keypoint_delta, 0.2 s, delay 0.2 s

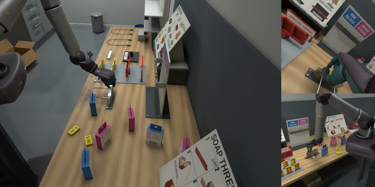R -143 626 828, 21 98 0, 98 -21 -2, 5, tips 15 32 124, 16 59 125, 6 45 63, -10 42 56, -22 42 51. Camera 702, 2 63 77, 100 -4 0

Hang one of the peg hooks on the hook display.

R520429502506499499496501499t500512496i502486495m500500500r500500500l501499501
